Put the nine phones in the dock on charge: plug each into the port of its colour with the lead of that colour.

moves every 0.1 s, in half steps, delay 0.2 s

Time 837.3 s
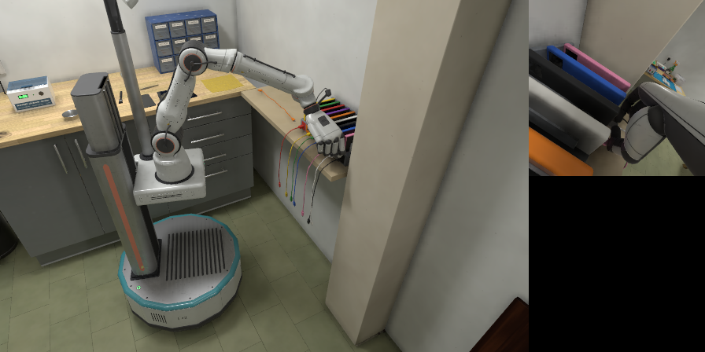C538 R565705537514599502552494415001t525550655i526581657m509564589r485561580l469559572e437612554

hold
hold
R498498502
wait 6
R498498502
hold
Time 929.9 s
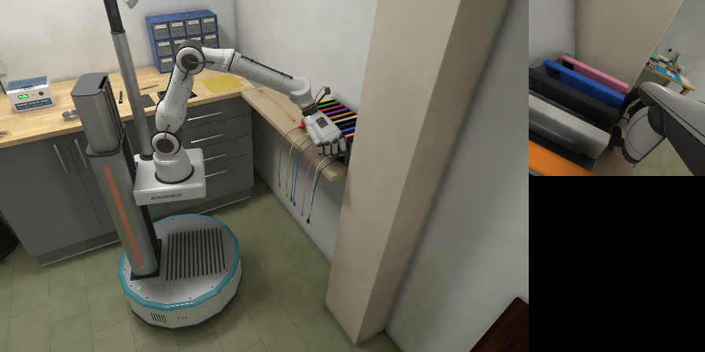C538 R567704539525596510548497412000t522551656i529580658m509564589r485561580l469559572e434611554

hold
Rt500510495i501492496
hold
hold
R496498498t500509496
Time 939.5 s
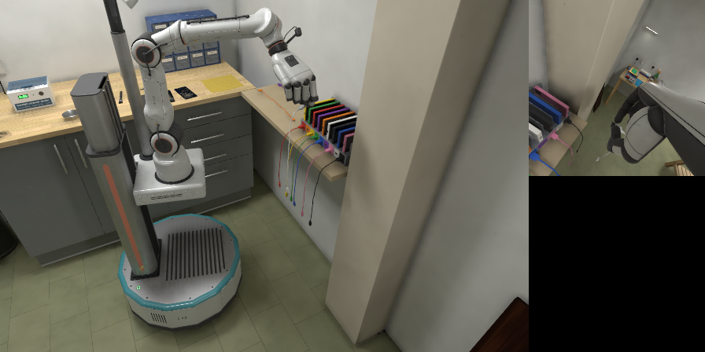C538 R532643525516599503554494416001t524550656i526581658m509564589r485561580l469559572e399603552

R479434558502482500500
R477430564502482500500
R479428566502480500500
R481430566500480502500
R483436564500480502500t500509495i502493496
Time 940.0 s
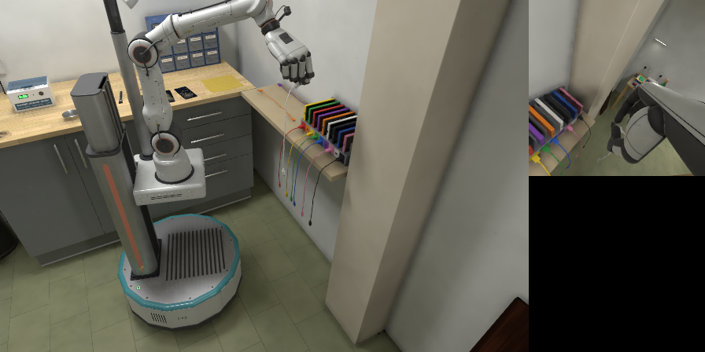C538 R527627539516599505565493424001t524550656i526581658m509564589r485561580l469559572e396603552

R487444563502480502500
R491454563502480500500
R497466560502482500500
R503478560502482502500
R509488557502482502500
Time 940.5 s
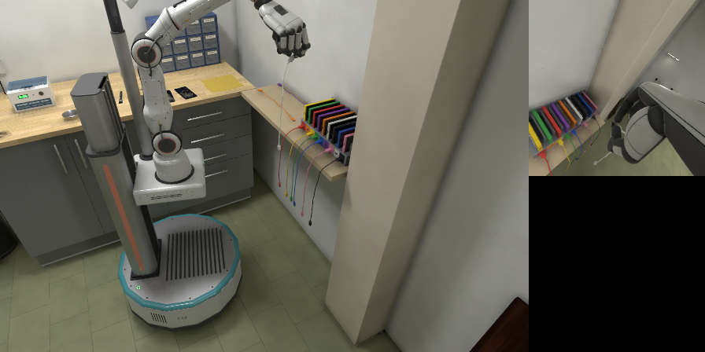C538 R523611557514599506577493437001t524551655i526581658m509564589r485561580l469559572e398603552

R511494555502482500500
R511498555502482500500
R513500555502484500500
R513500555502484500500
R513500555502484500500
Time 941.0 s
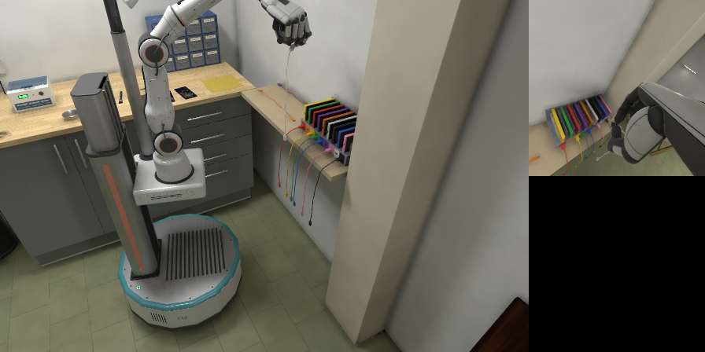C538 R525608573512599509587494451000t524551655i526581658m509564589r485561580l469559572e404604553

R513498555502484500500
R512498553502482498500
R513500555502482498500
R512500553502484500500
R513500555502484500500
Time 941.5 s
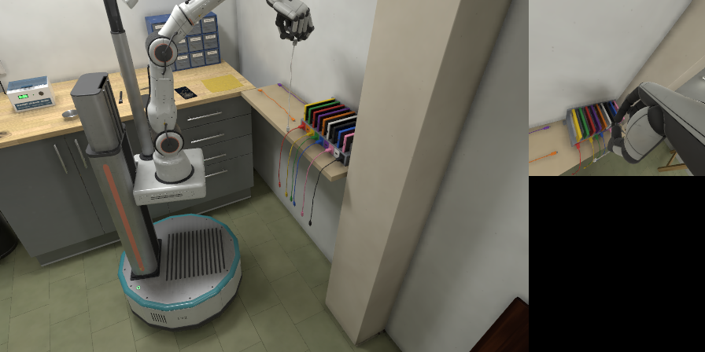C538 R528608588510599510593494465000t524551655i526581658m509564589r485561580l469559572e409604556

R513500555502484500500
R512498553502484500500
R512498553502482500500
R513498555502482498500
R512498553502484498500
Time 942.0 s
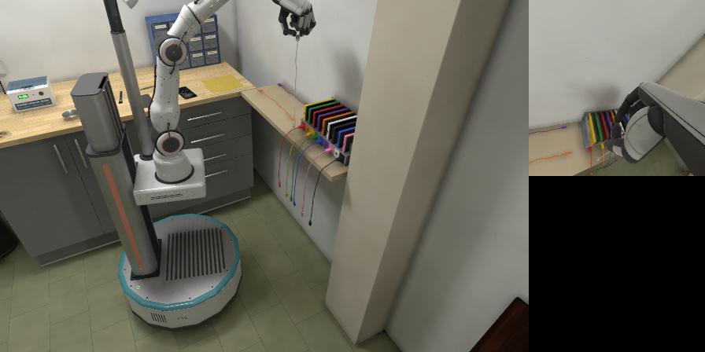C538 R531608604508599512598494479000t524551655i526581658m509564589r485561580l469559572e417606561

R511500555502484500500
R512500553502484500500
R512498553502484500500
R512498553502484500500
R512498553502484500500
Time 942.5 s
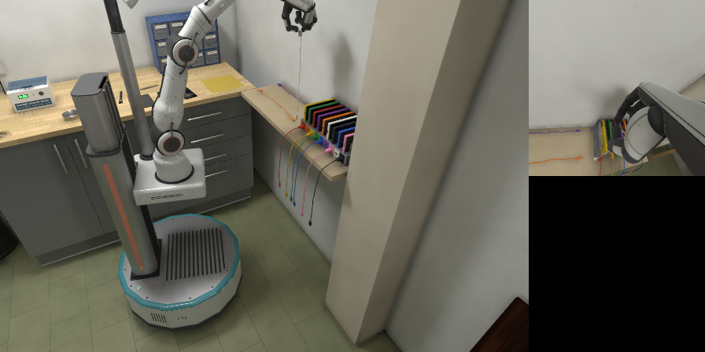C538 R535608619506599513600494495000t524551655i526581658m509564589r485561580l469559572e425609567

R510498549502484498500t502508496
R510498543502486500500
R507498536502488500500
R506500528502490500500
R501496518502494500500
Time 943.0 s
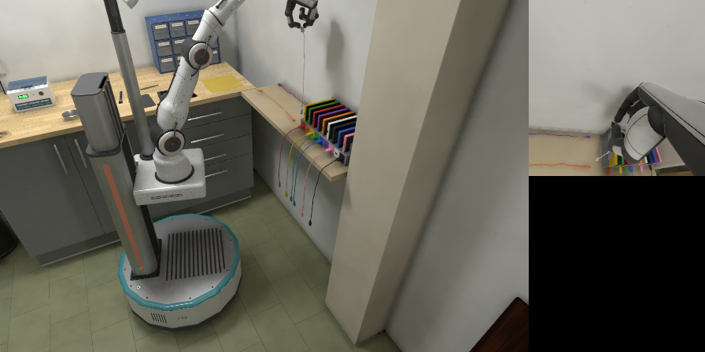C538 R538608634504599514599494509000t524551655i526581658m509564589r485561580l469559572e437615575

R501496510502496500500
hold
hold
hold
hold
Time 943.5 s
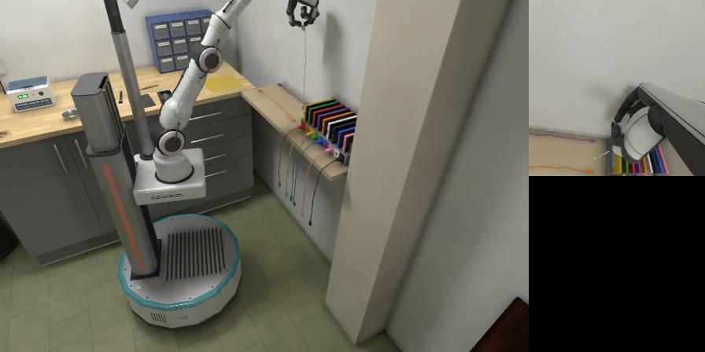C538 R539608639503599514599494515000t524551655i526581658m509564589r485561580l469559572e443620580

hold
hold
hold
hold
hold
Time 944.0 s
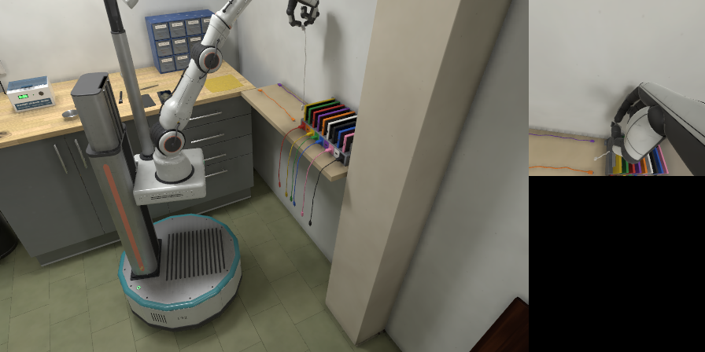C538 R539608639503599515599494515000t524551655i526581658m509564589r485561580l469559572e443620579

hold
hold
hold
R498496494
hold
R498498496
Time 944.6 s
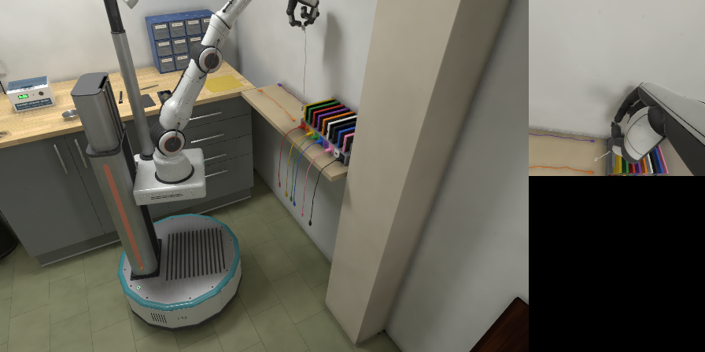C538 R539608639503599515599494515000t524551655i526581658m509564589r485561580l469559572e443620579

hold
hold
hold
hold
R498500498
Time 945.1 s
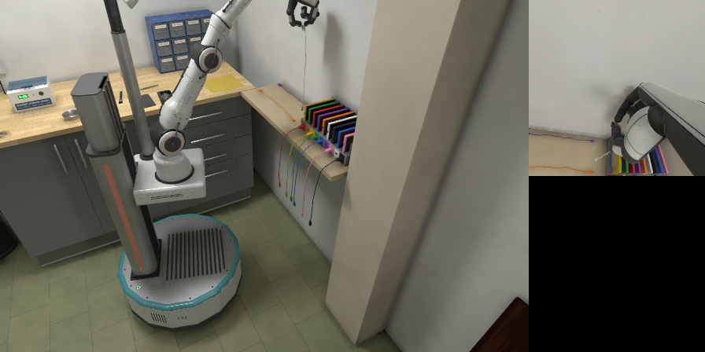C538 R539608639503599515599494515000t524551655i526581658m509564589r485561580l469559572e443620579

R498504498
R498508498
R500514498500498498500
R502522502500496500500
R502528502500496500500
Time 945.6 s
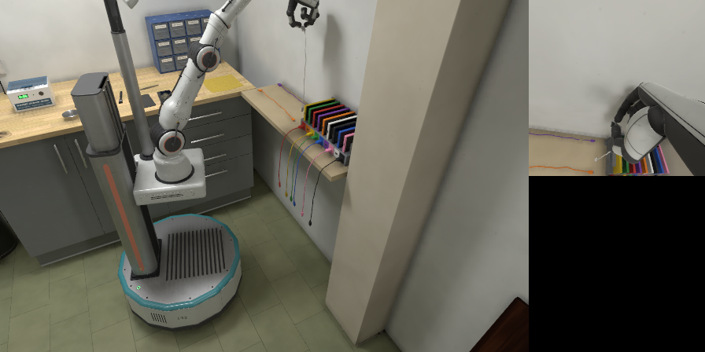C538 R539610639503599515599495515000t524551655i526581658m509564589r485561580l469559572e441618578

R502530504
R500530504502496498500t502507497i501491495
R500530506502494498500
R498532506
R495536510500496500500
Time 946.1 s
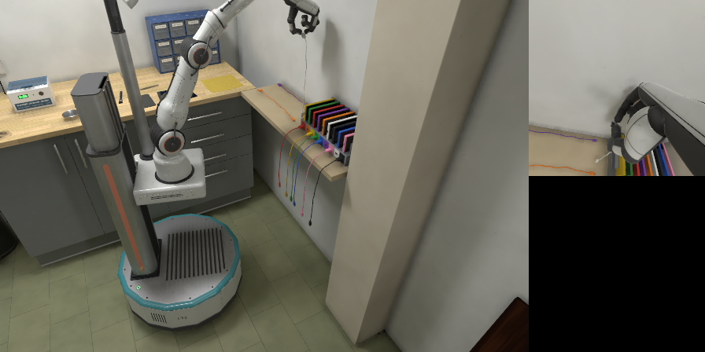C538 R540618641503599515598495519001t524551655i526581658m509564589r485561580l469559572e434613574

R491536515500494500500
R490540519500494500500
R486544523502492500500
R483552532502492500500
R479558540500490498500
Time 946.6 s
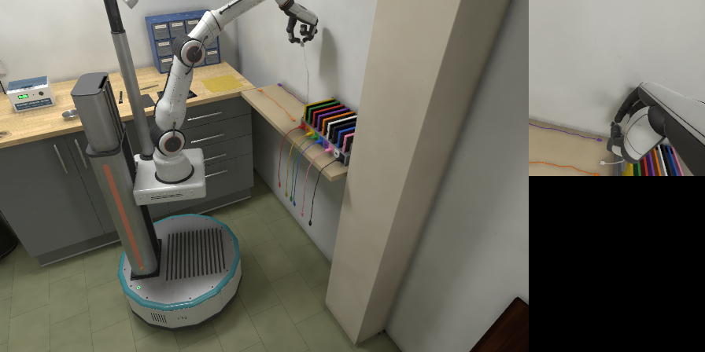C538 R539628645502599515597495524001t525550655i526581658m509564589r485561580l469559572e429611571

R476564550500490498500
R474568554500490500500
R471572561502490500500
R469574565502490500500
R464578571502492500500
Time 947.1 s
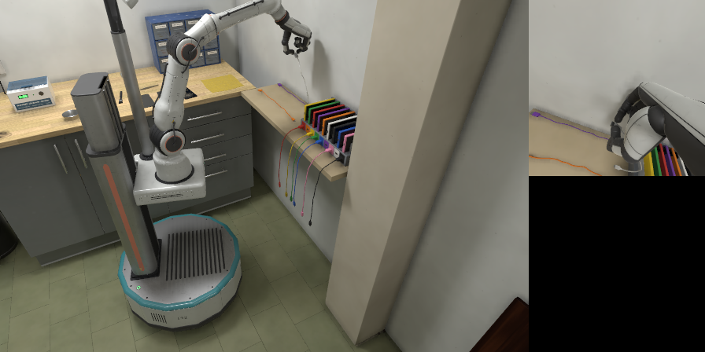C538 R533645657500599514594495533001t525550655i526581658m509564589r485561580l469559572e424609571

R462580575502494500500
R462582577502496500500
R462584579500496500500
R460584579500496500500
R462580577502496498500
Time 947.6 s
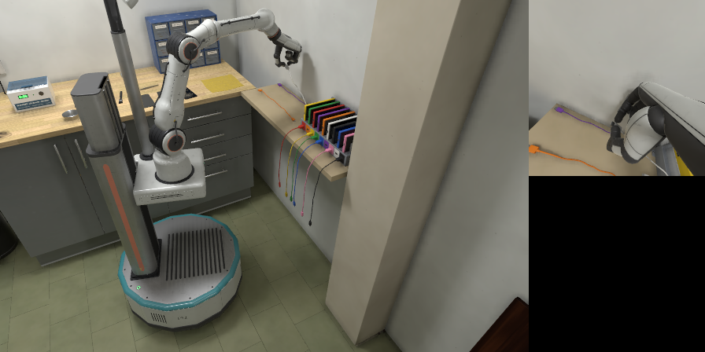C538 R524667677499599515592495539001t525550655i526581658m509564589r485561580l469559572e424610576

R460582579502496500500
R462578575502496500500
R466574571
R469566565502498500500
R472558556
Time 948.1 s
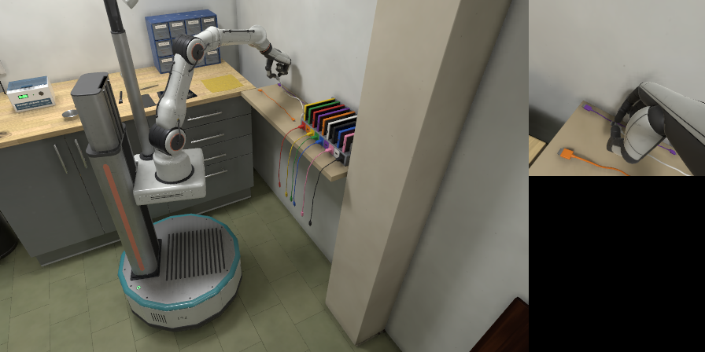C538 R513690699498599514590495543001t525550655i526581658m509564589r485561580l469559572e426616588

R478548546
R483536532
R488528521
R493520511502498498500
R497514506
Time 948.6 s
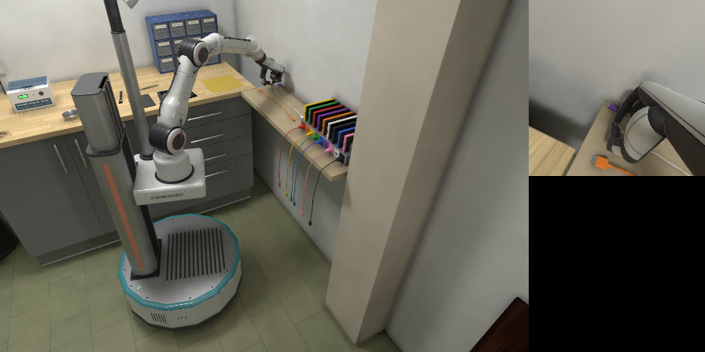C538 R506705713498599514590495544001t525550655i526581658m509564589r485561580l469559572e428622598

R498506500502500500500
R498502498
hold
hold
hold
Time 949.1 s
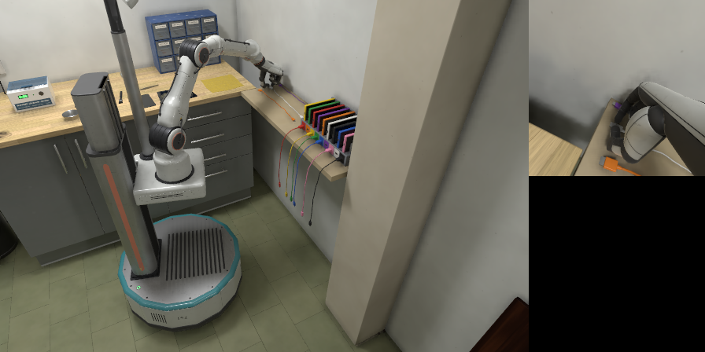C538 R506709715499599515589495545001t525550655i526581658m509564589r485561580l469559572e428623600

hold
R500500498
hold
hold
hold
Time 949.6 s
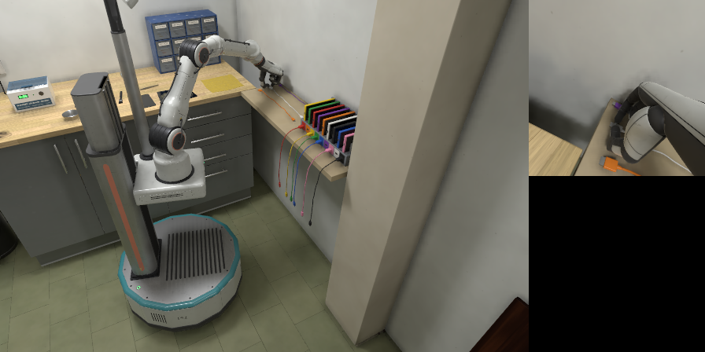C538 R506709715499599515589495545001t525550655i526581658m509564589r485561580l469559572e428623600

Rt500504498i501496498
Rt500499500i500499500l500500501
Ri500501500l500500501
Rt500498500i500502500l501500500
Rt500497500i500503500l501500500
Rt500493500i499508499m500498507r500499502l501497504
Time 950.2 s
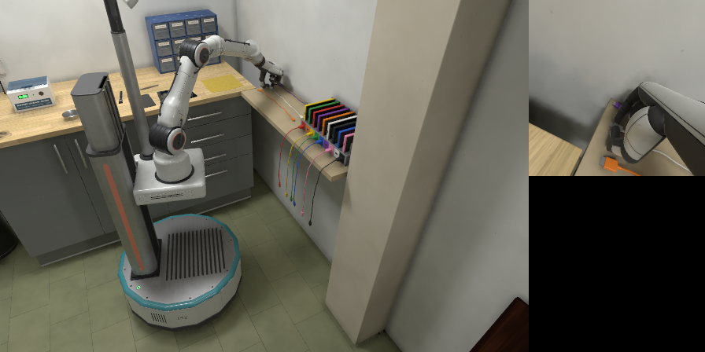C538 R506710715499599515589495545001t525550655i526581658m509564589r485561580l468559573e428623600

Rt499493500i498509499m500497510r500497509l500498504
Rm499499512r500498506l501497508
Rm499500509l501499504
Rr501498505
Rm500500503l501500502
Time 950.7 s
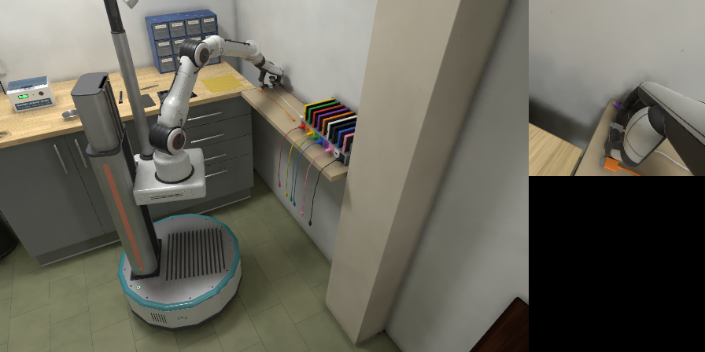C538 R506710715499599515589495545013t525542655i524591657m509561599r486558587l469557577e428623600

hold
Rr500500503l500500502
R498498498m500501501r499501502l500500503
Rr499501502
hold
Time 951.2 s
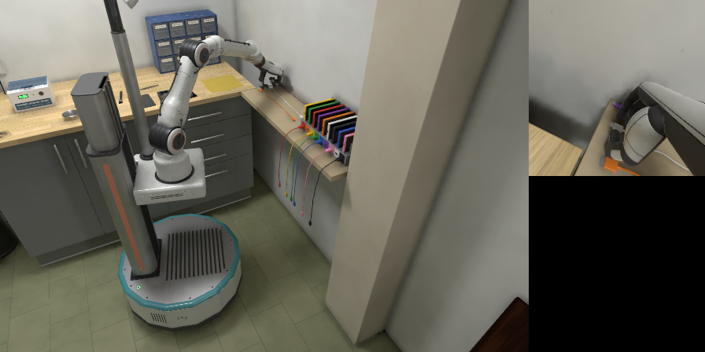C538 R506710715499599515589495545014t524541655i524592657m509561605r487556592l469556582e428623600

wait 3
R498494498
R496490496
R493484493
R491482489
R489482487
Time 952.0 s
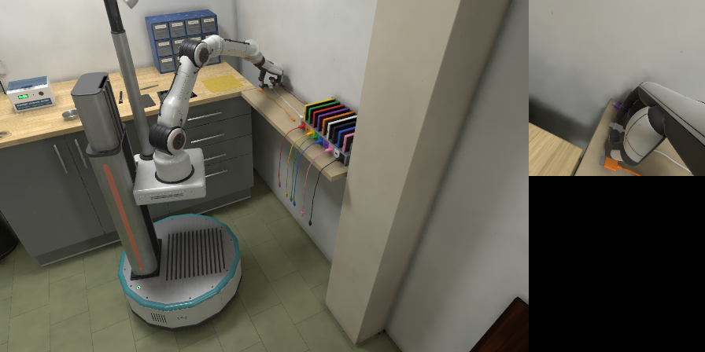C538 R505709715499599515589495545015t524541655i524592657m509562605r486557594l469556584e428623600

R489484489500500502500
R489486489
hold
R496498494
hold
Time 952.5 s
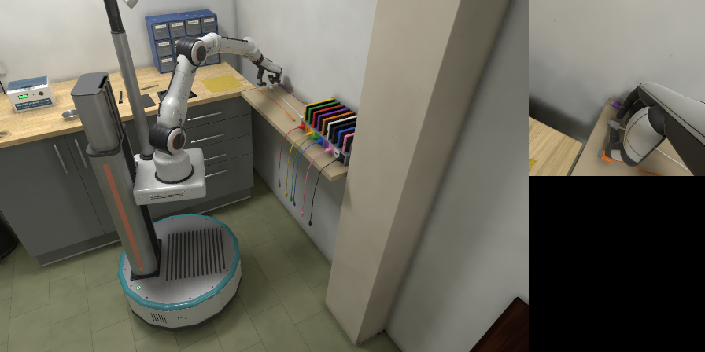C538 R503705712498599515589495545015t524541655i524592657m509562605r486557594l469556584e426620597

hold
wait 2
R504500498500502500500t500501499i500499499
R510504495t500503498i501496498m500500499r500500499l501500499
R514508495502504500500t500502500i500497500m500500501r501500500l501500501
R516510495502504500500t500501500i500499500m500500501r500500499l501500500
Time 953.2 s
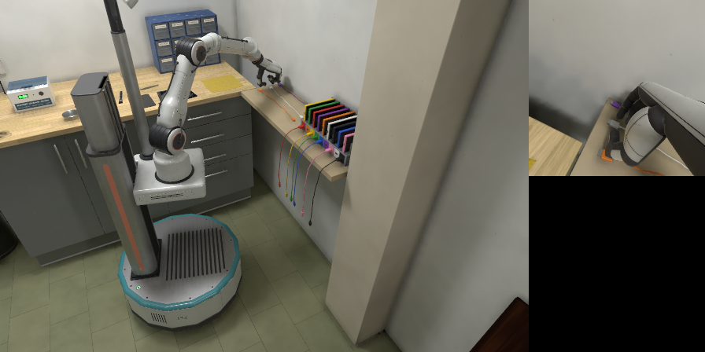C538 R503706712498599515590495544014t524542655i524592657m509562605r486557594l469556584e426620597

R514512495500504500500t500503499i500497499m500500498r500500497l500500498
R510512495t500499500i500499500m500501500r499500500l500499500
R504508496t500502499i500496499m500500499r500500499l500500499
R502506496t500500501i500500501m500500502r500500502l500500502
Rt500502500i500498499m500500501r500500501l500500501
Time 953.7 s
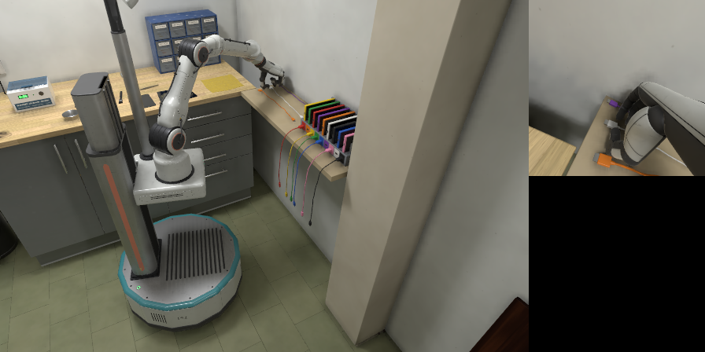C538 R507709711498599515591495541010t524544654i525589656m509562604r486557592l470555583e428622598

R498500498t500500501i500501501
hold
Rt500504501i501496501
Rt500505500l501500500
Ri500494500
Rt500503500i500494500
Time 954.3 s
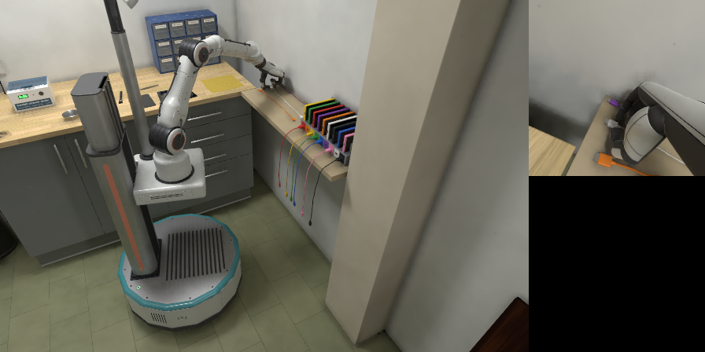C538 R507710711498599516591495541006t524547655i525587657m509562605r486557594l469555584e428622598

Rt500502500i500494500
Rt500502500i501494499
Rt500500498i500498498
Rt501504497i501496497m500500497r500501497l500500498
Rt501507496i501493496m500499495r500500496l501500496
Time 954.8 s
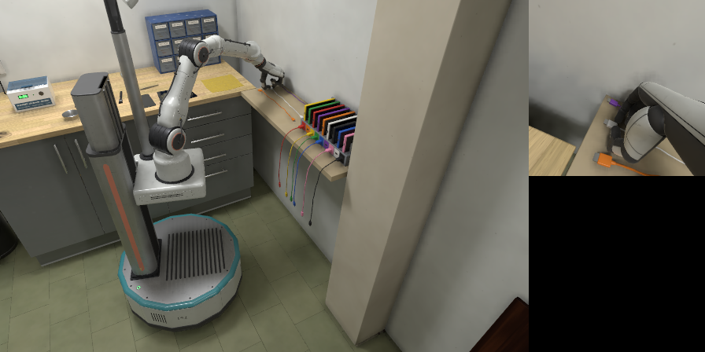C538 R507710711498599516591495541000t524550656i526580658m509562605r486557594l470555584e428622598

Rt501507497i501494497r500500496l501501496
Rt500504498i500497498m500500495r500500496l501501496
R500494498m500500495r500500496l501501496
R500490498t500503499r500501496
R498484498m500500496r500501496l500501497
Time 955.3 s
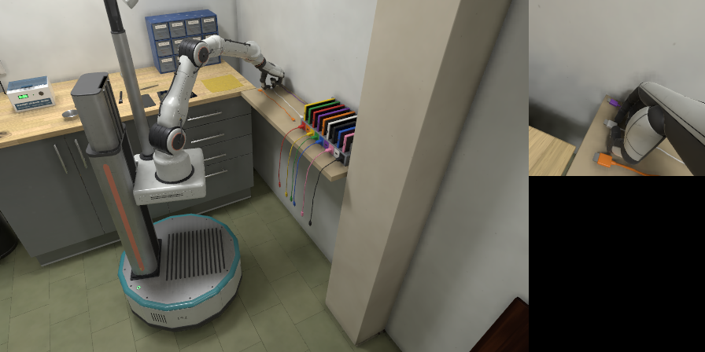C538 R507710711498599515591495541000t524549654i526580657m509561599r486557588l470556579e428622598

R498482498m500501496r500501496l500501497
R498486498t501504499
Rm500502498r499502498l500501498
hold
R500496498
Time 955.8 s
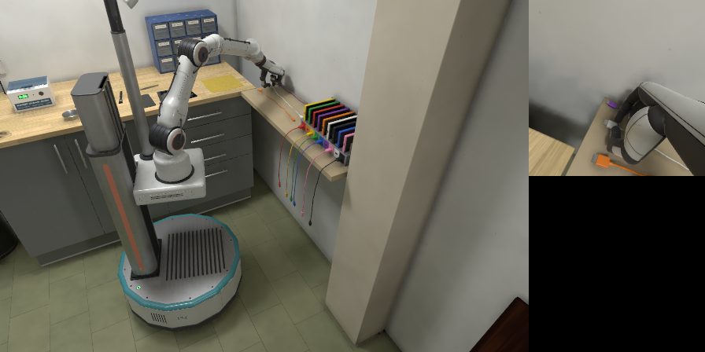C538 R507707711498599515591495541001t524549655i526580656m509562593r486558583l470558575e428621598

hold
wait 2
R498500498504500502500
R500504496506500505500
R500508496509500507500
R500508496509500509500
